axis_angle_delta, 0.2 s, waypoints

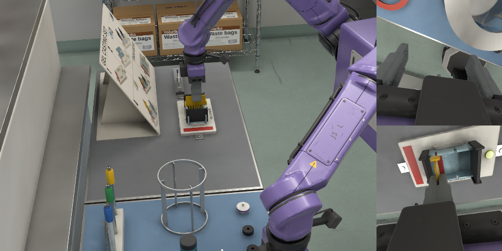R 400 -479 95, 0 0 -100, -22 -98 0, 2. L 521 388 225, 0 0 -100, 0 -100 0, 94. Base. Camera 851 1001 1046, -23 -79 -56, -95 30 -4

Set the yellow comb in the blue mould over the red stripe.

right position: -0.1 0.0 -0.8; rotation: 0.01 0.02 -1.00 0.5; gripper: 0.0
left position: 0.0 0.0 0.0
base: 0.0 0.0 0.0
